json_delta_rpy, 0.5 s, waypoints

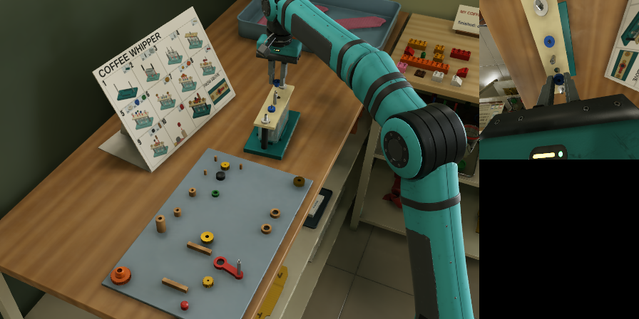R 475 -720 164, 0 0 -100, 98 -22 0, 19. Camera 458 527 980, 7 -74 -67, -100 -10 1

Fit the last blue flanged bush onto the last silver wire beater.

{"arm": {"position": {"x": -0.5, "y": 0.8, "z": -26.1}, "rotation": {"roll": -0.1, "pitch": -0.1, "yaw": 0.0}, "grip": 0.00}}
